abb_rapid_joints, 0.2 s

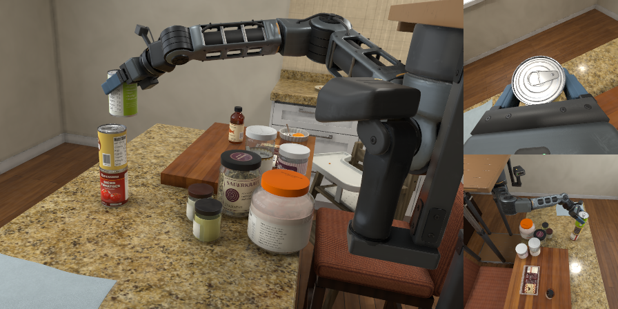R joints 66 107 -96 96 55 -49 -111, 1009 -263 328, 79 -25 -56, -31 -95 0, 76. Torso joints 410. Camera 520 645 548, 18 -91 -37, -97 -22 8
MoveAbsJ [65.9,107.2,-96.2,95.5,55.3,-49.3,-111.2], vmax, fine, tool0;
g_MoveTo 76.1;
Set_torso [409.6];

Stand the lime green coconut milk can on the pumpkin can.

MoveAbsJ [63.2,106.1,-96.8,94.9,53.0,-50.6,-109.2], vmax, fine, tool0;
g_MoveTo 55.0;
